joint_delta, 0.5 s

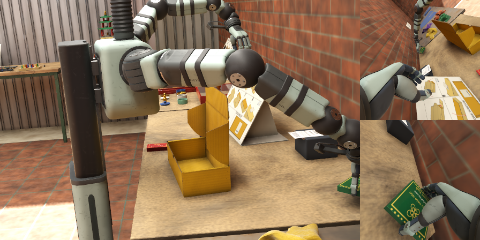R joints 102 51 20 57 -12 -32 -71, 582 -458 47, 5 3 -100, 87 49 5, 81, tips 13 -13 102, 18 90 103, 3 89 105, -11 89 102. L joints 138 42 41 76 38 -66 -112, 529 243 334, 2 -9 -100, -13 99 -9, 26, tips 13 -20 104, 18 -59 106, 3 -59 105, -11 -60 102. Torso joints 743. Base. Camera -125 -1394 537, 23 94 -25, 96 -25 -7

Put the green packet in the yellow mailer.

R712511427594607461480495t499510502i500494502m500494501r500496501 L501501500501500501500501t500500500i500500500m500499500r500499500 B500500500
